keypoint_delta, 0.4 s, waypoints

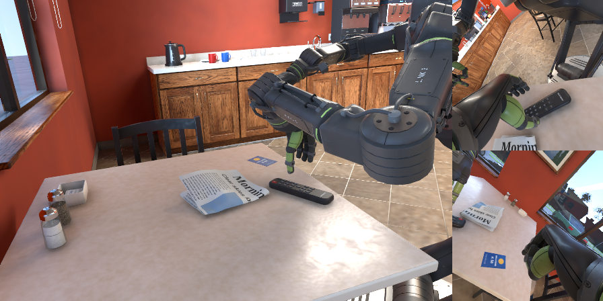R 127 235 1052, -34 93 -15, -86 -37 -36, 0, tips 21 44 80, 18 48 125, 6 44 75, -10 40 66, -22 39 60. L 164 306 759, 2 100 3, -68 4 -73, 65, tips 15 -7 124, 21 -87 125, 4 -87 125, -13 -87 121, -28 -89 109. Camera 393, -2 33 94, 100 6 0

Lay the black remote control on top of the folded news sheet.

R500500500t500501501i500501500m500499500r500500500l500500500 L502534499492501491509500510t500507500i500494500m500494500r500494500l501495498
